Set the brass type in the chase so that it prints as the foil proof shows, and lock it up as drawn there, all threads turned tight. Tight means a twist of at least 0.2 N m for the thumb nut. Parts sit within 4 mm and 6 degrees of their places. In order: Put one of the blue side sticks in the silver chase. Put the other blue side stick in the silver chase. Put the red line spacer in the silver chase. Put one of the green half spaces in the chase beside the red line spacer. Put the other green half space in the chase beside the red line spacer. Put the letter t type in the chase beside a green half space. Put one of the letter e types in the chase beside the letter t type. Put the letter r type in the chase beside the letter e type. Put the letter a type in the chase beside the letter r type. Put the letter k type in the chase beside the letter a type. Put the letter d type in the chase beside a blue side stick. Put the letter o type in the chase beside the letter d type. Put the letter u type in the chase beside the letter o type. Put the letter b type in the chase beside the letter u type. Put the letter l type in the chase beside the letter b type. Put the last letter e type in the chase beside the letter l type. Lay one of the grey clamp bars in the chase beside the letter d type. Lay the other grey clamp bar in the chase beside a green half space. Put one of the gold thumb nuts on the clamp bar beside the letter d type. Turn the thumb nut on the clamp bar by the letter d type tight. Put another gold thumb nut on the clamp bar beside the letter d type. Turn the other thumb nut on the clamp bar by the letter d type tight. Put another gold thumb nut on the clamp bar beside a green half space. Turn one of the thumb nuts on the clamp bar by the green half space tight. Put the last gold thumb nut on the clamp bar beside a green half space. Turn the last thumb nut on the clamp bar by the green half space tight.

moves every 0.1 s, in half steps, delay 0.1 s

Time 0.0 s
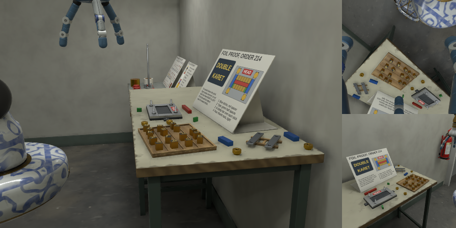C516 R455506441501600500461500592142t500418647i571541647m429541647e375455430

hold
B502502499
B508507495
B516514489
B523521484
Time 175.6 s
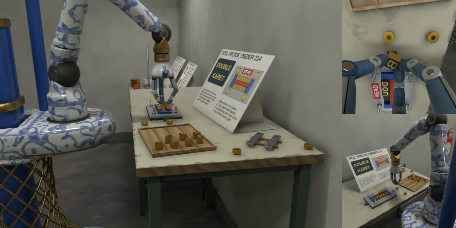C516 R492567552500600499404500527014t500472646i507505647m492504648e429459529

R500500606502452499500
R500500606502456499500
R499502601503464500500
R500512586503474500500
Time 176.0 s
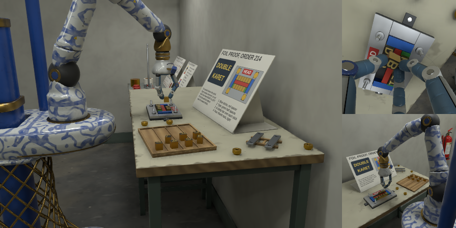C516 R492568575500600499400500495014t500472646i507505647m492504648e437462532

R500524566502482499500
R499528538502490499500
R499526516
R501514502
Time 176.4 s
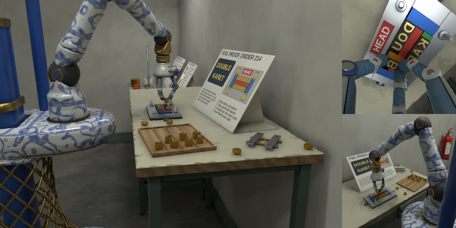C516 R492573584500600500401500486014t500472646i507505647m492504648e444466535

hold
R500500500
hold
hold
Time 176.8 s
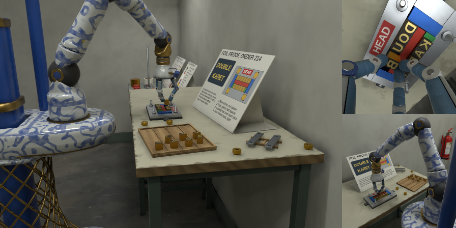C516 R492574584500600500401500486014t500472646i507505647m492504648e445466535

R503502500501498504500
R504504499500498507500
R506508498
R502510499
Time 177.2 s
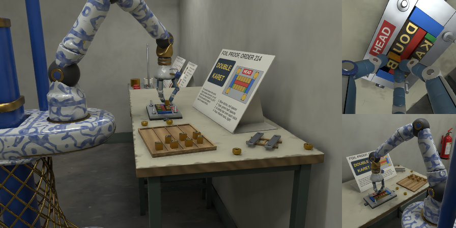C516 R492575584497600500401497486014t500472646i507505647m492504648e447467535

R500510500
R500510500
R497510500
R496508501
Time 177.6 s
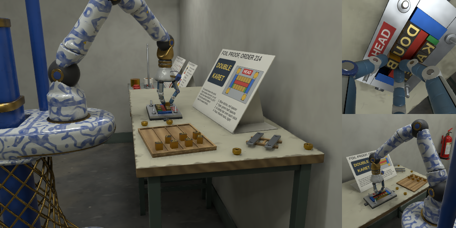C516 R492577584497600500401497486014t500472646i507505647m492504648e448468535

R496506501
R499506498
R500508497
R500510497
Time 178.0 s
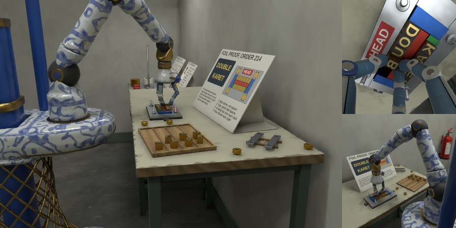C516 R492579584497600500401497486014t500472646i507505647m492504648e449469535

R500506497
R500502497
Rt500500501i500499499m501499498
R499502498i501498499m501499497
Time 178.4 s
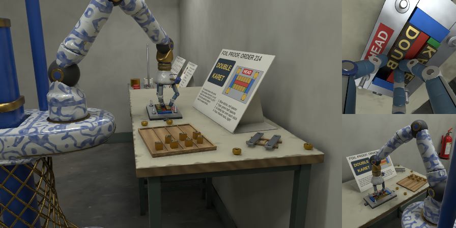C516 R492580583497600500401497486014t500471646i507505647m492504648e449469535

Ri501498498m500500497
Rt500503500i500497498m501499497
Rt500505498
Rt500506497m502498500
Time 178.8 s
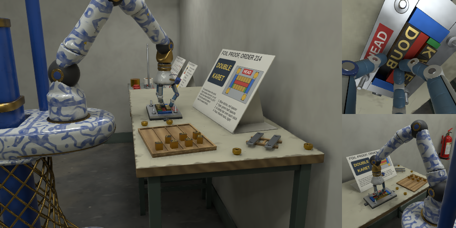C516 R492580583497600500401497486015t500470648i508504646m493504645e449469535

Rt500493499i498497500m502498502
Rt500484499i498497501m505496500
Rt500481500i496496501m505496500
Rt500488500i498500500m503498500
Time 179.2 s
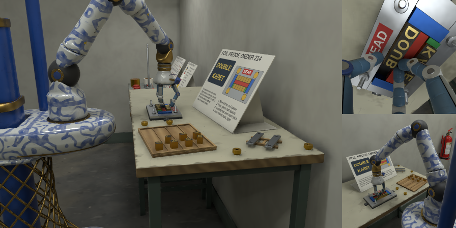C516 R492580583497600500401497486022t500457646i507503647m494503647e449469535

Rt500501501i499501499m501500500
Rt500507501i499502498m500501499
Rt500508500i499501499m499501499
hold
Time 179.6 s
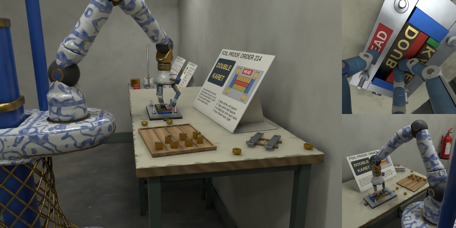C516 R492580583497600500401497486022t500458647i508504647m494503647e449469535

hold
Rt500501500
Rt500501500
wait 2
R499498498
R497492500
R497480500
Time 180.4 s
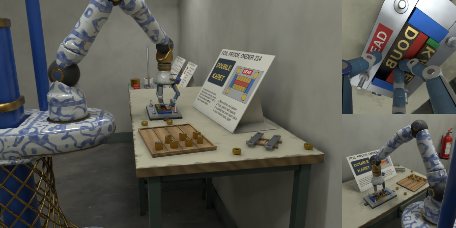C516 R492580583497600500401497486021t500462647i507504647m493504647e449469535

R499466496
R502448473498508501500
R504442449498516501500
R505458421500530500500
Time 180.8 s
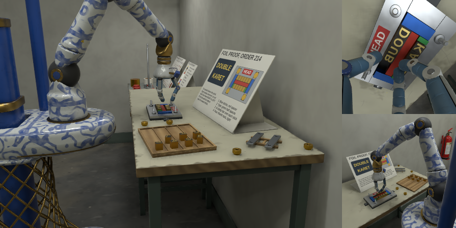C516 R492570578497600500400497491021t500462647i507504647m492504647e441464532

R506482402500542500500
R507496394498552501500
R506500397497556500500
R507500404497558500500
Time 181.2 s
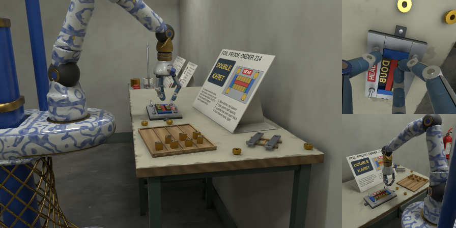C516 R493567557498600501404497526021t500462647i507504647m492504647e432460528

R505498405497560500500
R507500404497564500500
R507500407497564500500
R505500408497564500500
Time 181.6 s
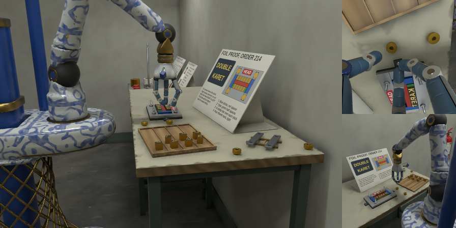C516 R494567536498600501425498567021t500462647i507504647m492504647e429459525

R505500405497564500500
R505500405497564500500
R507500404497564500500
R507500404497560500500
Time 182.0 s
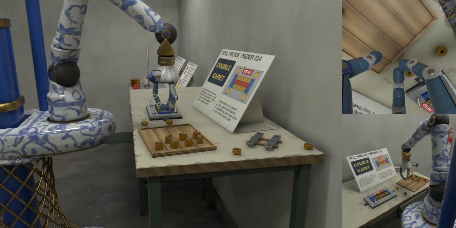C516 R495568516499600501464499593021t500462647i507504647m492504647e429460521

R507498401497556500500
R508500398497550500500
R506508402499542498500
R504522419499532498500e514516462
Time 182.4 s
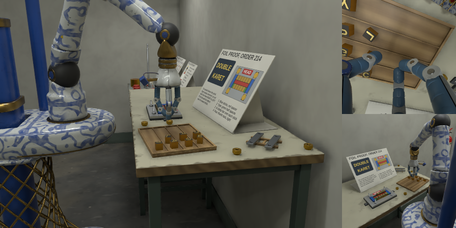C516 R497568497499600501497499600021t500462647i507504647m492504647e430461517

R503534442497522500500
R502536470497512500500
R501528492
R499516498
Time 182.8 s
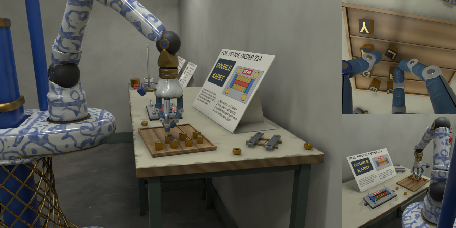C516 R497574487499600500512500599021t500462647i507504647m492504647e434465510

hold
hold
hold
hold
R500506500
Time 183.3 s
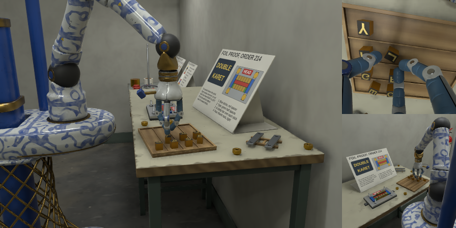C516 R497576487500600500512500599021t500462647i507504647m492504647e435466509

R500514500
R500520500
R502524499
R500520500
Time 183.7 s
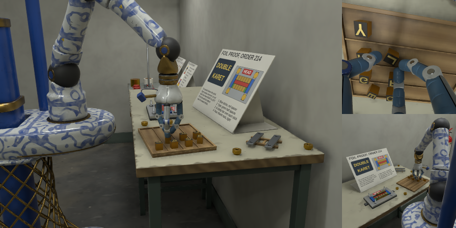C516 R497580486500600500511500599021t500462647i507504647m492504647e437467508

R500514500
R500506500
hold
hold
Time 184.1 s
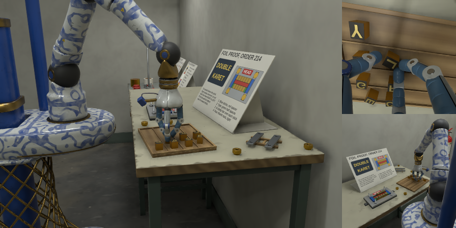C516 R497581486500600500511500599021t500462647i507504647m492504647e438468507

hold
Rt500510500
hold
Rt500508500
Rt500505500
Rt500506498m501500499
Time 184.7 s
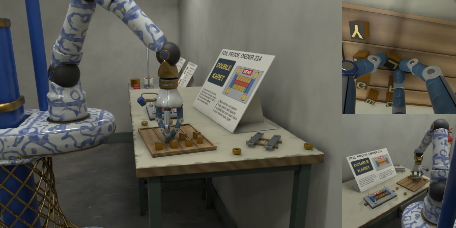C516 R497581486500600500512500599016t500470647i507505647m492504647e438468508

Rt500508497i500498499m502499499
Rt500508497
Rt500508496i499496498m503496498
Rt500507497i498494498m503494498
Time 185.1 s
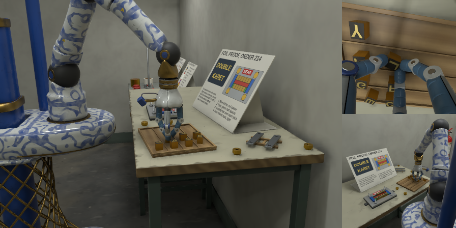C516 R497581486500600500511500599015t500472646i508506647m493506647e438468508

Ri498492498m503493498
hold
hold
R500482500
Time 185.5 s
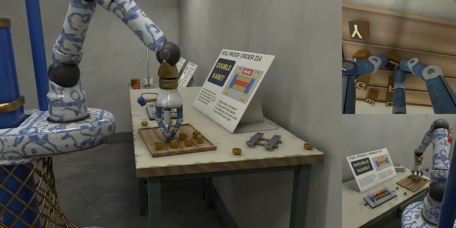C516 R497581487500600500511500599014t500472646i508504647m494504647e438468508

R500462503
R499440521500492500500
R497432545500482500500
R494448578500470500500
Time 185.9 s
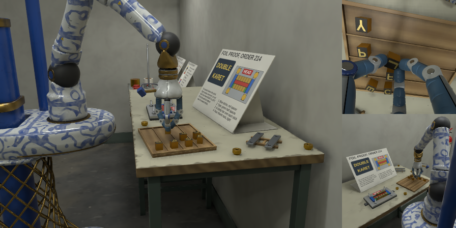C516 R497570491500600500505500600014t500471646i508504647m494504647e432463513

R493476599501460502500
R494492608501450502500
R493498606501444502500
R492500604503442500500
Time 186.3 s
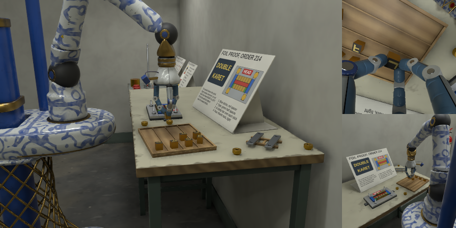C516 R496567513500600499471501596014t500471646i508504647m494504647e428460521

R492500602503440500500
R493500599500438500500
R494498598500436500500
R494498600503434500500
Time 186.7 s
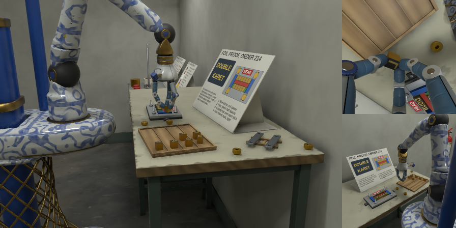C516 R494567535500600499432501573014t500471646i508504647m494504647e428459526

R493500599503436500500
R494500600503436500500
R494500603500438500500
R492500602500442500500
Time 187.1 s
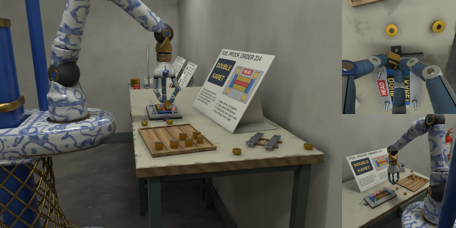C516 R493567553500600500408500539014t500471646i508504647m494504647e430459528

R494498603503446500500
R495500605503450500500
R495502605502456499500
R494512590502468499500
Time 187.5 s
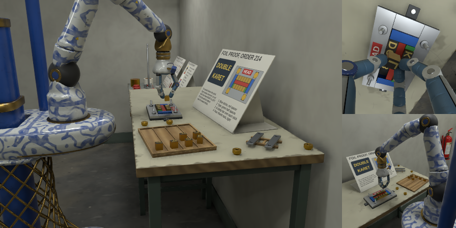C516 R492568579500600499400500497014t500471646i508504647m494504647e439463533

R495522569502478499500
R497528542503488500500
R498526517
R500516503
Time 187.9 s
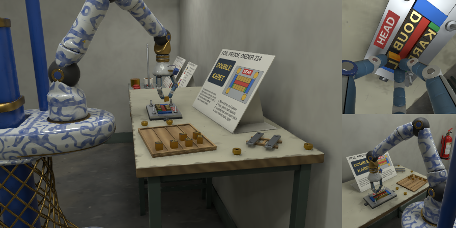C516 R491573589500600500401500487014t500471646i508504647m494504647e446467537

hold
hold
R499500498
R500500500498500501500
R503504500496504505500
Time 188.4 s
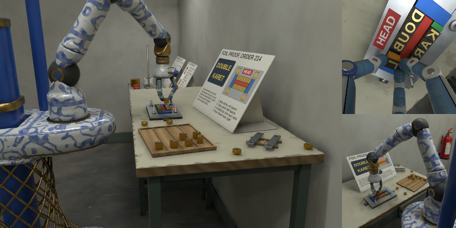C516 R491574589500600500401500487014t500471646i508504647m494504647e446467537

R506508501494508512500
R504510502
R501510502498502504500
R500510500
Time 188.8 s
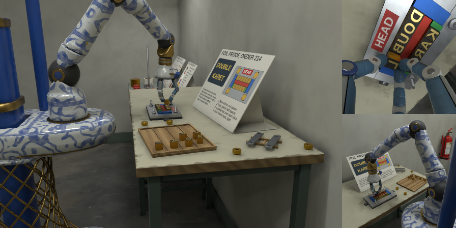C516 R492576589494600498401494490014t500471646i508504647m494504647e451470538

R500510500
R497510500
R496508498
R496508498
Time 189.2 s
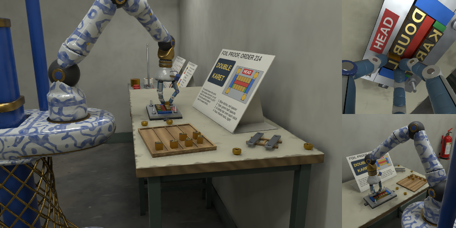C516 R491578589494600497401493491014t500471646i508504647m494504647e452471538

R499508498
R502506499
R500504497
R500504497
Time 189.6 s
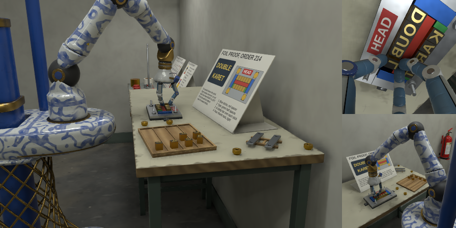C516 R491580589494600497401493491014t500471646i508504647m494504647e452471538

R500502497
hold
R499500498t500501501i498501499m499500499
Ri497501498m498499499
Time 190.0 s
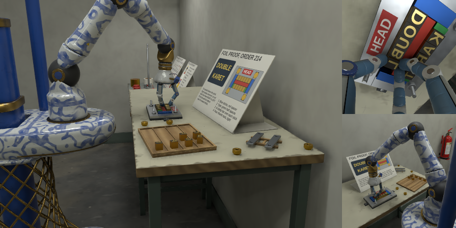C516 R491580588494600497401494490014t500471646i508504647m494504647e452471538

Rt500502502i496501498m498499499
Rt500505500
Rt500506499i500499500m500497499
Rt500494499m502497499
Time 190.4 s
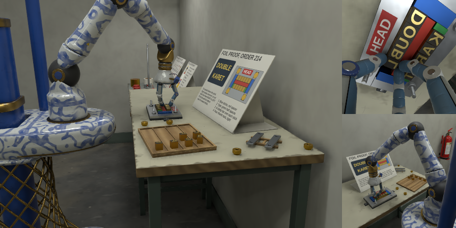C516 R491580588494600497401494490016t500470648i506505646m491505647e452471538

Rt500484499m504496499
Rt500485498i501498501m506496499
R500500500t500487499i501499500m507497499
Rt500498500m506498499
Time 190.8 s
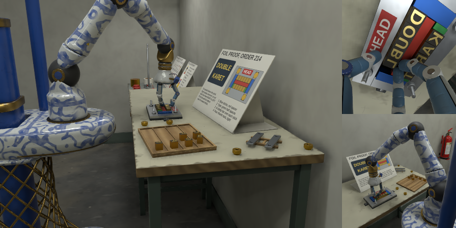C516 R491580588494600497401494490023t500457647i508504647m493503647e452471538

Rt500503501i499501500m505500499
Rm502502498
Rt500503501m499503499
Rt500502500i498500499m498503498
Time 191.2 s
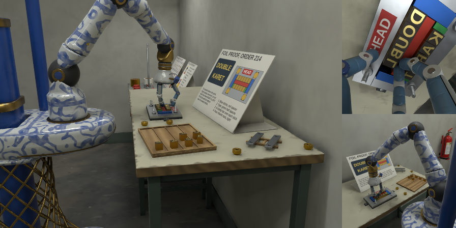C516 R491580588494600497401494491023t500458648i509504647m496503647e452471538

Rt500502500i497500499m498501500
Ri495500498
Ri496500499m500499501
Rt500501499i498499499
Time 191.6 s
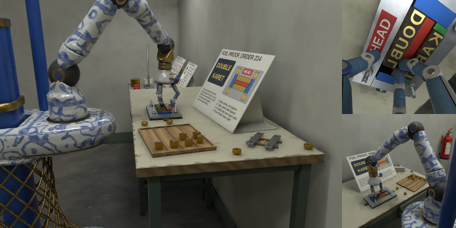C516 R491580588494600497401494491022t500460648i507504647m493505646e452471538

Rt500502499i500499500
R500498500m501498500
R497494500
R497480500
R501464494500502500500m501500500
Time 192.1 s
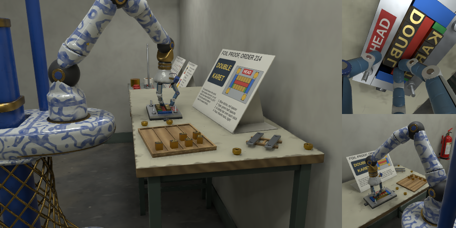C516 R491579588494600497401494491021t500461647i507504647m493503647e452471538

R509448473500508500500t500501500
R517440444500518500500
R527458417499530498500
R532484400496540498500
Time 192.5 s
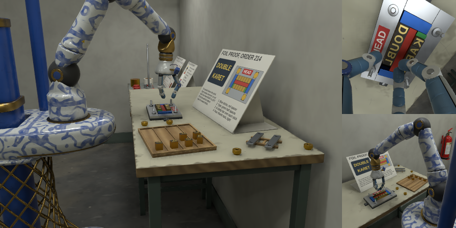C516 R493568580494600498400494500020t500462647i507504647m493504647e445466535

R534498393496550498500
R531500393496556498500
R532500394498558497500
R532500400498560497500
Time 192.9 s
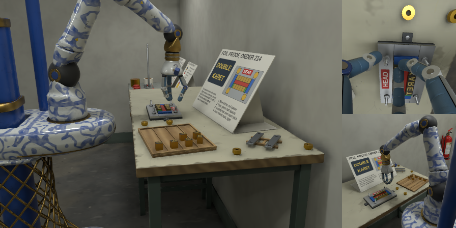C516 R501567555495600499409496542020t500462647i507504647m493504647e440464527

R532500400498564497500
R532500400498566497500
R530500401498564497500
R532500400498566497500
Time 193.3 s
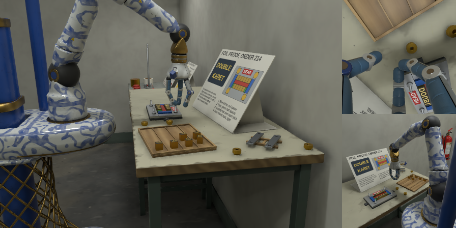C516 R507568536497600500433498575020t500462647i507504647m493504647e439464524

R532498400498564497500
R532500400498562497500
R532500397498560497500
R532500394498558497500
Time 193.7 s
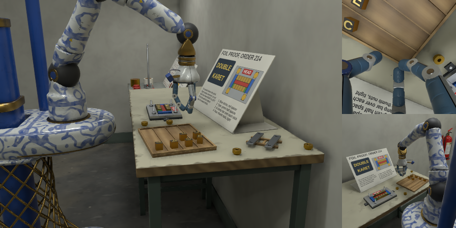C516 R514568512498600500480500598020t500462647i507504647m493504647e443467517

R532500394499552498500
R534504393499546498500
R529518410499536498500
R522532433499524498500
